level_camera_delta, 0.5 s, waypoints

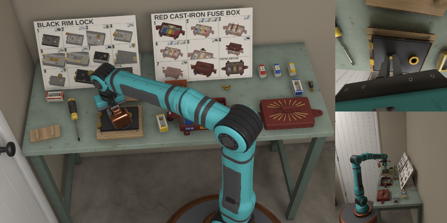R -274 1457 1141, 0 100 0, 93 0 37, 9. Camera 1521, -3 78 62, 100 4 0

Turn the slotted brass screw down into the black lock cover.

R498500500500641500491
